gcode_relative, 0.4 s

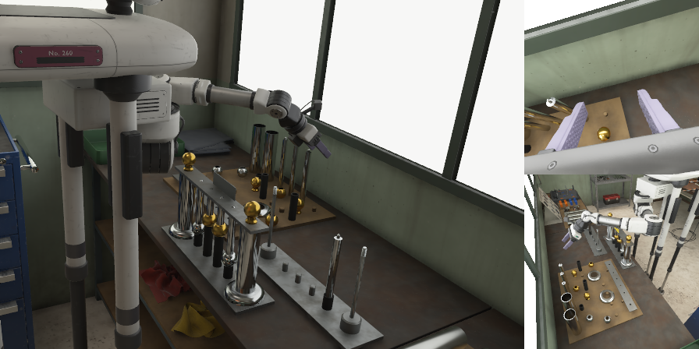R 836 35 1076, 73 -11 -67, -15 -99 0, 70. Base. Camera -276 -1025 1563, 60 71 -36, 78 -61 9

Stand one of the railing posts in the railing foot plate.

G91 G1 X35.3 Y86.0 Z-1.2 A0.0 B-0.4 C-3.0 S69.5
